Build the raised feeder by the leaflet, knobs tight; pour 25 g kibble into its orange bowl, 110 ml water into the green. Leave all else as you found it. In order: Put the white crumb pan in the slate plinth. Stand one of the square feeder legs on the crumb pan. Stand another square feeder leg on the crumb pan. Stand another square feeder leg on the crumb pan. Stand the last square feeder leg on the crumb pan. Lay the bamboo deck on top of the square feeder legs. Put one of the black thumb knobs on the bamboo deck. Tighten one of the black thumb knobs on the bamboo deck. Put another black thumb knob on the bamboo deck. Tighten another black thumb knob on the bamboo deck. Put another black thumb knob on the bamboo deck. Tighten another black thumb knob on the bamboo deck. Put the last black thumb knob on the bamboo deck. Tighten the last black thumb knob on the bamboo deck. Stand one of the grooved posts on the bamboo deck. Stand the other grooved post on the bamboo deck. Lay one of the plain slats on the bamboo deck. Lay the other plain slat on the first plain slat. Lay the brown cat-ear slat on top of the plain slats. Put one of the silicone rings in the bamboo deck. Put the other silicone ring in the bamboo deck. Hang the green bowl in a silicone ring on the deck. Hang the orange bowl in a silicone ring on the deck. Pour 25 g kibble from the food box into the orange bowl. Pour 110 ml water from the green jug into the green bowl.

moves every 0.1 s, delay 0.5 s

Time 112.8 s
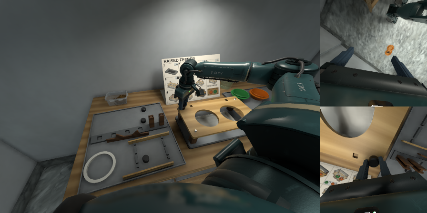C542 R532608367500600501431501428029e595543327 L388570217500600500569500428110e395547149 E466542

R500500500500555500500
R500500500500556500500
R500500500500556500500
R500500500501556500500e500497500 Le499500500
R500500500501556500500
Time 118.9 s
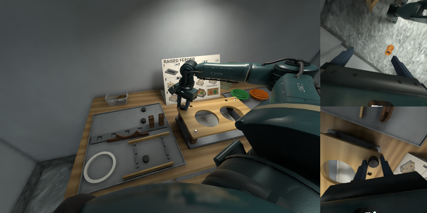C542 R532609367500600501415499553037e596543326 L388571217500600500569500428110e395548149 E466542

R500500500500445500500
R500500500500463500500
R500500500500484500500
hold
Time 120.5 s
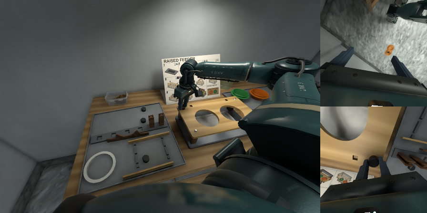C542 R532608367500600500414500450029e595542327 L388570217500600500569500428110e395547149 E466542

R500500500500557500500
R499500500500556499500
R499501500500556499500
R499501500501556500500
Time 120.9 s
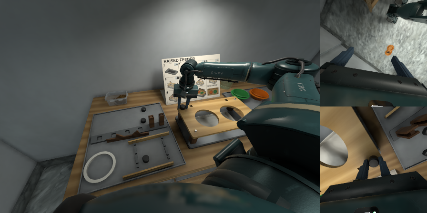C542 R532608367499600500404499528029e596543326 L388570217500600500569500428110e395548150 E466542

R499500500501556500500
R499500500500556500500e500497500 Le499500500
R500500500500556500500
R501500500500545500500
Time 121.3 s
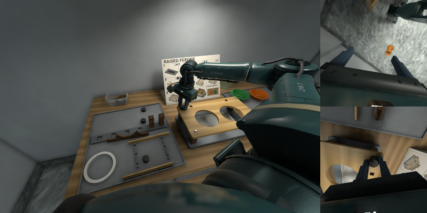C542 R532609367500600500456500590029e595543327 L388571217500600500569500428110e395548149 E466542

R500500500500493500500 L500500500
hold
hold
hold
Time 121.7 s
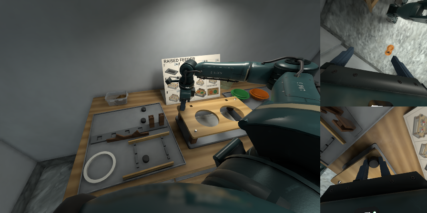C542 R532608367500600500534500594030e595542327 L388570217500600500569500428110e395547149 E466542

hold
R500500500500507500500
R500500500500515500500
R500500500500520500500
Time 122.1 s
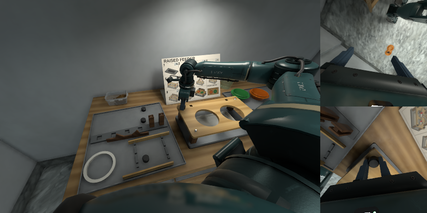C542 R532608367500600500529500596029e595542327 L388570217500600500569500428110e395547149 E466542

R500500500500520500500
R500500500500519500500
R500500500500517500515
R501500499500511500500
hold
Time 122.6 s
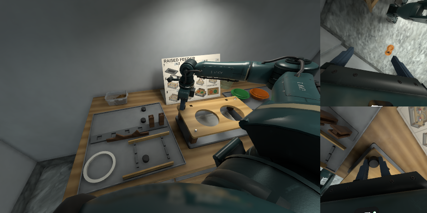C542 R532608367500600500541500591029e595542327 L388570217500600500569500428110e395547149 E466542

R500500500
R499498500
R499487500
R496476500500501500500
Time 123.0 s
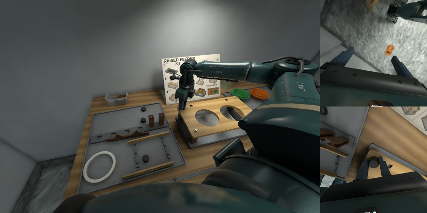C542 R532608367500600500562500578038e595542327 L388570217500600500569500428110e395547149 E466542

R484476500e489492507
R468484499500502500500e479492515
R457494499500503500500e469494520
R452501498500503500500
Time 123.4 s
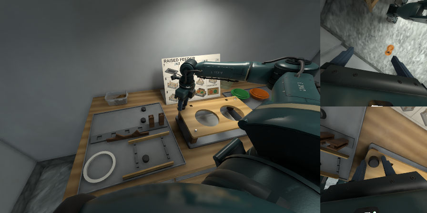C542 R532607367500600500564500577045e595542327 L388570217500600500569500428110e395547149 E466542

R450503498500503500500
R449503498500503500500
R449504498500503500500
R450504498501503500500
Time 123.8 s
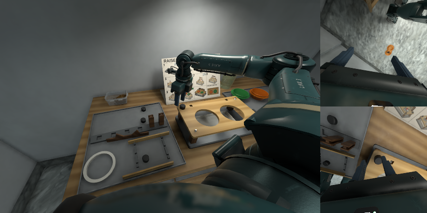C542 R523598366500600500565500576045e587539332 L388570217500600500569500428110e395547149 E466542

R450505499501503500500
R452509498500503501500
R466522498500502501500
R480533499e477511502
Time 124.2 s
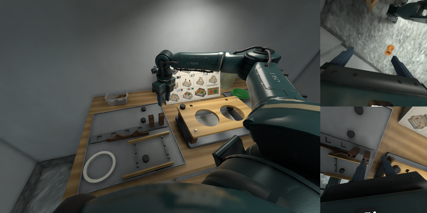C542 R502599366500600500569500573045e569539340 L388570217500600500569500428110e395547149 E466542

R492535500
R497527500
R500515500
hold
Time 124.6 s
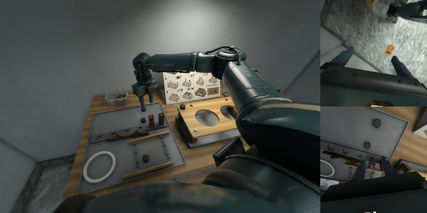C542 R481603365500600499572501569045e552541343 L388570217500600500569500428110e395547149 E466542

hold
R501500500
R500502500
R500512500
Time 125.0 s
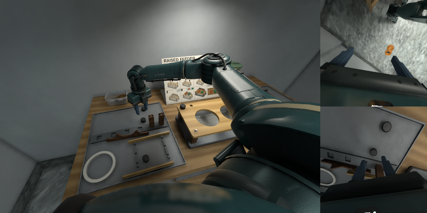C542 R477615365500600500572500569045e548545343 L388570217500600500569500428110e395547149 E466542

R500523500500501499500
R500528500
R499528500
R500525501
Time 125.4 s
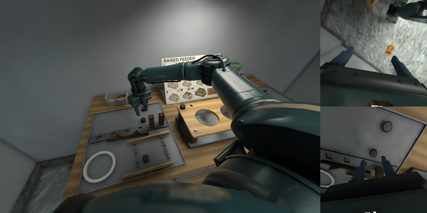C542 R478616365500600500572500569045e548545343 L388570217500600500569500428110e395547149 E466542

R500520500
R501512500
hold
hold
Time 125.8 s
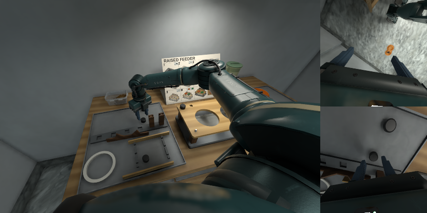C542 R477627365501600500573500568045e546550343 L388570217500600500569500428110e395547149 E466542

R500500500501500500460
R500500500501500500460
R500500500500500500460
hold
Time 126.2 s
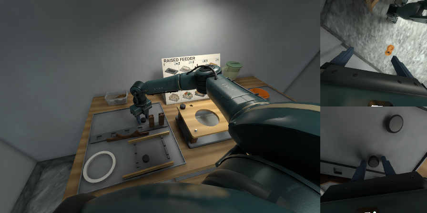C542 R477632365500600500573500569045e545553342 L388570217500600500569500428110e395547149 E466542

hold
hold
hold
hold
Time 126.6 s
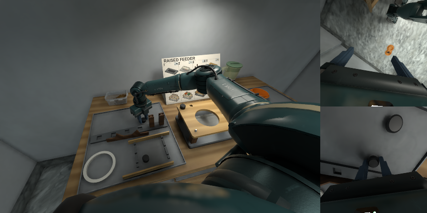C542 R478632365500600501573499569030e545553342 L388570217500600500569500428110e395547149 E466542

R500485500
R500468500
R499455501
R500450500
R505448501499498500500
R513450502500496500500
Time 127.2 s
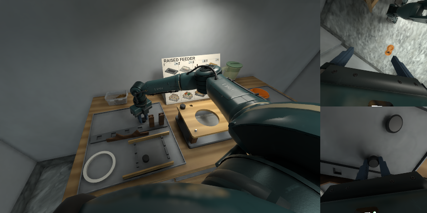C542 R478630365500600500573499569029e546552342 L388570217500600500569500428110e395547149 E466542

R527461505500492500500
R540473507499487500500e535486496
R549486509499484500500
R552495509499483500500
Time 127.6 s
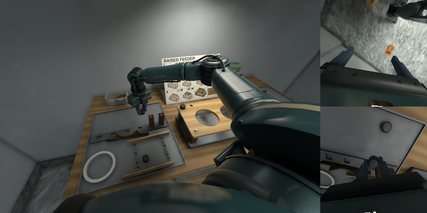C542 R478610365500600500572500569029e550543343 L388570217500600500569500428110e395547149 E466542

R553500509500483499500
R553500509500483499500
R553500509500483500500
R553500509499482500500
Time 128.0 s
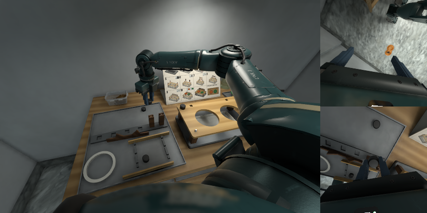C542 R494598368500600501559500581029e564538341 L388570217500600500569500428110e395547149 E466542

R553500509499482500500
R553500510500483500500
R553500510500483499500
R554500509500482499500
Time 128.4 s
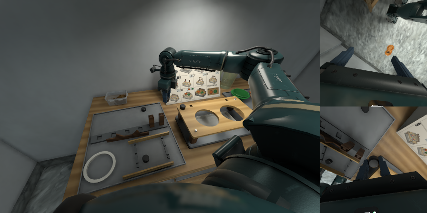C542 R516598372500600501537499593029e582539335 L388570217500600500569500428110e395547149 E466542

R553500509500482500500
R554500510500483500500
R552500509500483500500
R552500509500482499500
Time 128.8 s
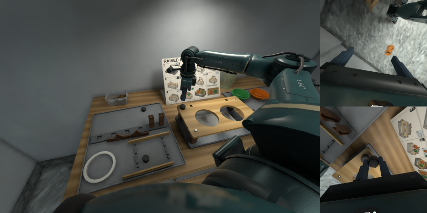C542 R539598376500600500512500599029e596541326 L388570217500600500569500428110e395547149 E466542

R554499509500482499500
R554499510499482500500
R553500510499482500500
R552500509500483500500
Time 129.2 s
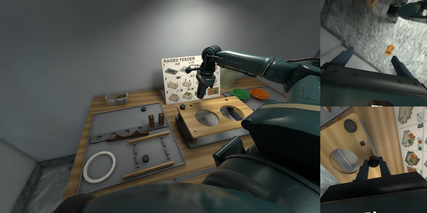C542 R562598380499600500486500599029e605542318 L388570217500600500569500428110e395547149 E466542

R553500509501482500500
R553500509500482499500
R553500509500483499500
R548502509500484499500
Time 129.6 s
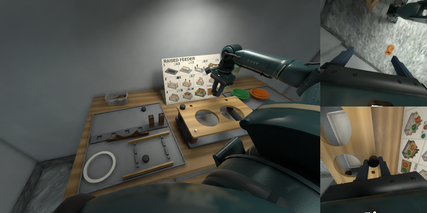C542 R584598384499600499461500592029e609542313 L388570217500600500569500428110e395547149 E466542

R532509506500489500500
R514516503
R504513501501498499500
hold
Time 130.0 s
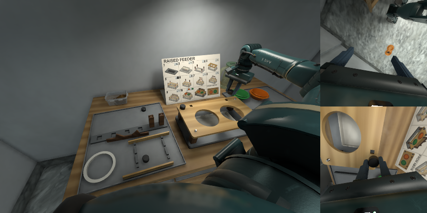C542 R607598387499600500439500579029e609542312 L388570217500600500569500428110e395547149 E466542

hold
hold
hold
hold
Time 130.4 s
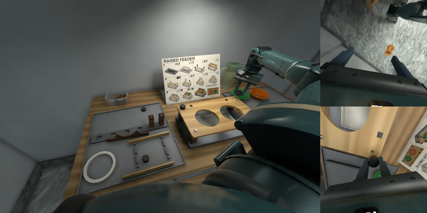C542 R616602389500600500431500573029e608543314 L388570217500600500569500428110e395547149 E466542

R499500501
hold
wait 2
R499500499
R497501498
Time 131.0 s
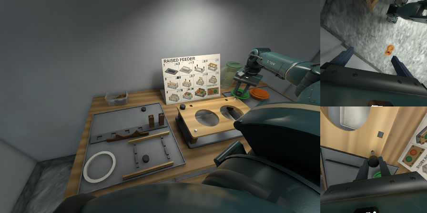C542 R616602389500600500431500573029e608543314 L388570217500600500569500428110e395547149 E466542

R496502497
R497503496
R497503496
R497502497
R496502497
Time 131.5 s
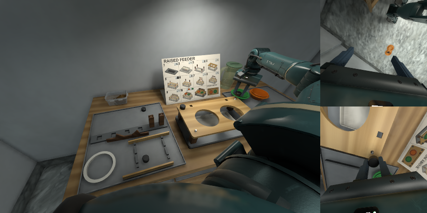C542 R616603389500600500431500572029e608543314 L388570217500600500569500428110e395547149 E466542

R496503497
R497503497499500500500
R499504498
R499505499
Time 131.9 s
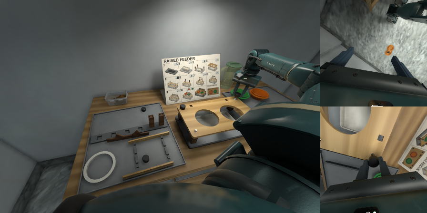C542 R614604387500600500431500572029e609543312 L388570217500600500569500428110e395547149 E466542

R500505500
R500505500
R500505500
R500505500
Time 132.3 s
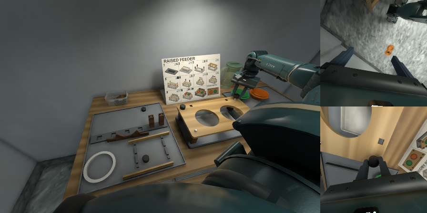C542 R613605386500600500431500572029e610543312 L388570217500600500569500428110e395547149 E466542

R500500500
hold
hold
hold
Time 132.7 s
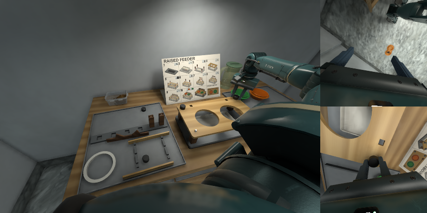C542 R613607386500600500431500573029e610543312 L388570217500600500569500428110e395547149 E466542

hold
hold
R500500500500522499500
R500500500500544499500
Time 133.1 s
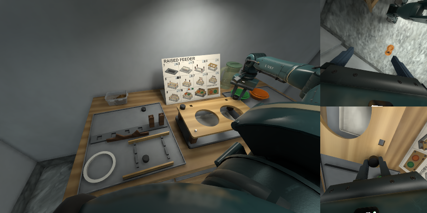C542 R613607386500600500431500573029e610543312 L388570217500600500569500428110e395547149 E466542

R500500499500553499500
R500500499500555499500
R500501499500554499500
R500501500500554499500
R500501500500554500500
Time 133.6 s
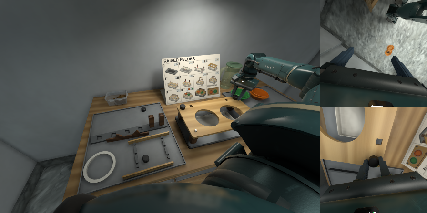C542 R613607386500600500456500590029e610543312 L388570217500600500569500428110e395547149 E466542

R500501500500555500500
R500501500500555499500
R500501500500554499500
R500501500500554499500
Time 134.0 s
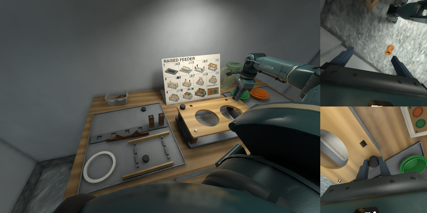C542 R613607386500600500534500594029e610543312 L388570217500600500569500428110e395547149 E466542

R500501500501554499500
R500501500501555499500
R500501500501555500500
R500501500500554500500
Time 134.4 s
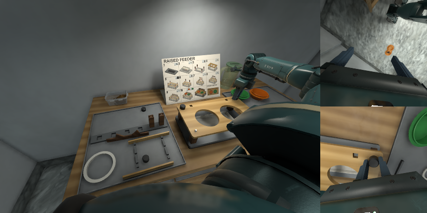C542 R613607386500600499591500541029e609543312 L388570217500600500569500428110e395547149 E466542

R500501500500554499500
R500501500500554499500
R500501500501555499500
R500501500500555499500
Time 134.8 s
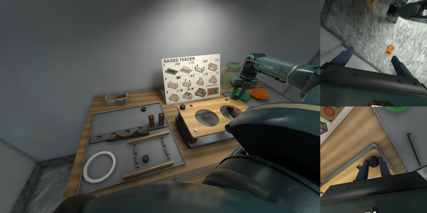C542 R613607386500600500593500464029e610543312 L388570217500600500569500428110e395547149 E466542

R500501500500555499500
R500501500500554499500
R501502500501555499500
R501502500501554499500
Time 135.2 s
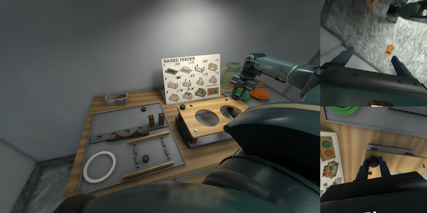C542 R612607386500600500539500408029e610543312 L388570217500600500569500428110e395547149 E466542

R500502500500554499500
R500502500500554499500
R500502500500551499500
R501502500500532500500
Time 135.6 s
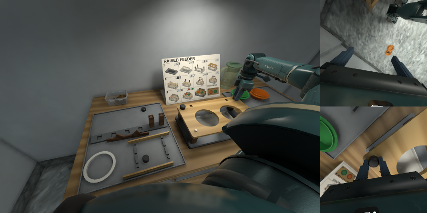C542 R613608386500600500461500408029e610543312 L388570217500600500569500428110e395547149 E466542

R501502500500512500500
hold
hold
R500500500
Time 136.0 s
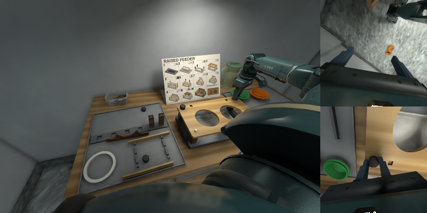C542 R612608386500600499408500462029e610543312 L388570217500600500569500428110e395547149 E466542

hold
R500500500500500500500
hold
R500500500500500500510
R500500500500500500508
R500500500500498500500
R500501500500481500500
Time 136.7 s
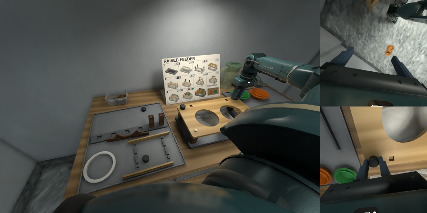C542 R612608386500600499404499472029e610543312 L388570217500600500569500428110e395547149 E466542

R500501500500460500500
R500501500500448500500
R500500500500445500500
R500500500500443500500
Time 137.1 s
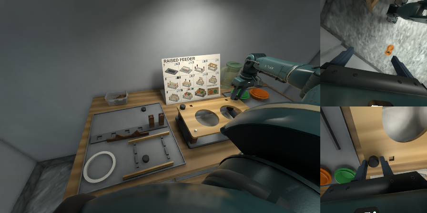C542 R613608386500600499404499471037e610543312 L388570217500600500569500428110e395547149 E466542

R500500500499444501500
R500500500499444501500
R500500501500445500500
R500500500500444500500
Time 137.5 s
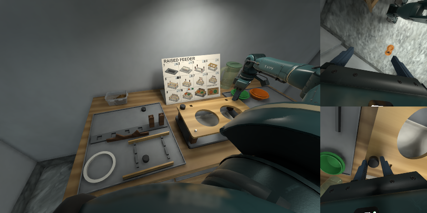C542 R612608386500600500444500417037e610542312 L388570217500600500569500428110e395547149 E466542

R500500500499444500500
R500500500499444501500
R500500500500444501500
R500500500500444501500
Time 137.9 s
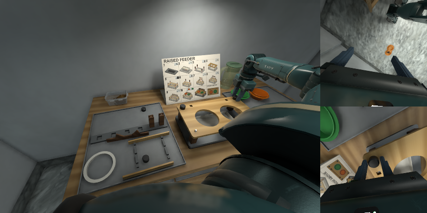C542 R612608386500600500522500402037e610542312 L388570217500600500569500428110e395547149 E466542

R500500500500444500500
R500500500499445500500
R500499500499445500500
R500500500500444501500
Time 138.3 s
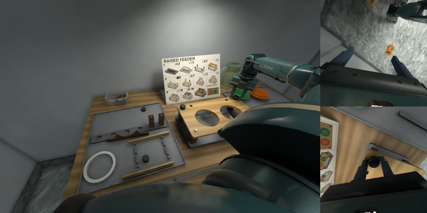C542 R613608386500600500587500450037e610542312 L388570217500600500569500428110e395547149 E466542

R500500500500444501500
R500500500499444501500
R500500500499444500500
R500500500500444500500
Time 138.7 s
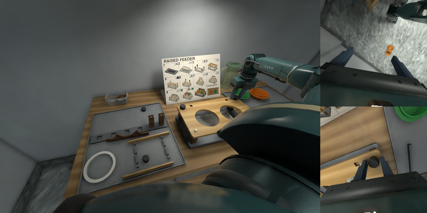C542 R612608386500600499596500529037e610542312 L388570217500600500569500428110e395547149 E466542

R500500500500444501500
R500500500499444501500
R500500500499444500500
R500500500500443500500
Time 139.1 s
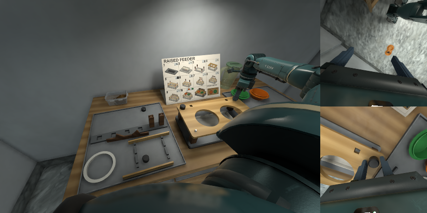C542 R612608386500600499543500590037e610542312 L388570217500600500569500428110e395547149 E466542

R500499500500445501500
R500500500499444501500
R500500500499446500500
R500500500500462500500
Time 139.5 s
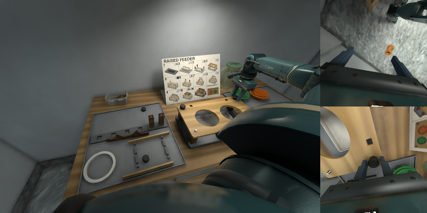C542 R612608386500600500463500593037e610542312 L388570217500600500569500428110e395547149 E466542

R500500500500485500500
R500500500500497500500
R500500500500500500463
hold
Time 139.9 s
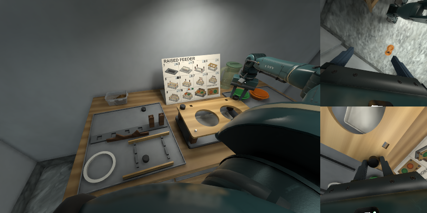C542 R612608386500600500407500537037e610542312 L388570217500600500569500428110e395547149 E466542

hold
hold
R500500500500502500500
R500500500500519500500
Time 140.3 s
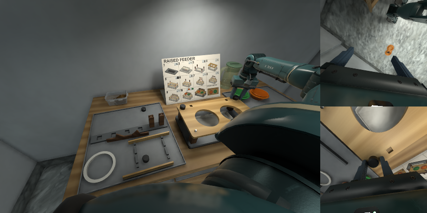C542 R612608386500600500403500524037e610542312 L388570217500600500569500428110e395547149 E466542

R500500500500540500500
R500500500500552499500
R500500500500555499500
R500500500500557499500
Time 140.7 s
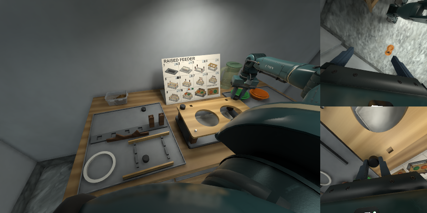C542 R613608386500600500403500525029e610542312 L388570217500600500569500428110e395547149 E466542

R500500500501556499500
R500500500501556499500
R500500500501555499500
R500500500500556500500
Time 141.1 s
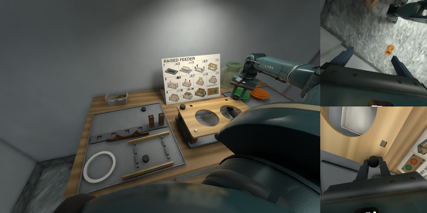C542 R613608386500600500441500580029e610542312 L388570217500600500569500428110e395547149 E466542

R500500500500557500500
R500500501501556499500
R500500500501556499500
R500500500500556499500
